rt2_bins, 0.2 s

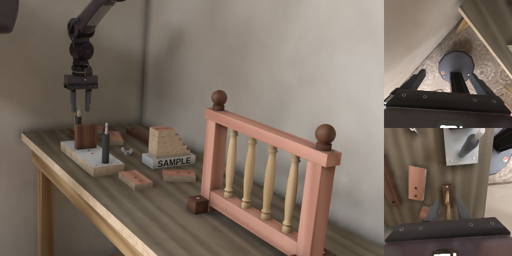R 496 -120 120, 0 0 -100, -77 64 0, 40. L 272 143 180, 0 0 -100, 0 -100 0, 110. Base. Camera -1167 -1043 540, 93 28 -24, 31 -95 7

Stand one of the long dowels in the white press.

0 128 128 104 128 128 128 163 128 128 128 128 128 128 0 128 128 128
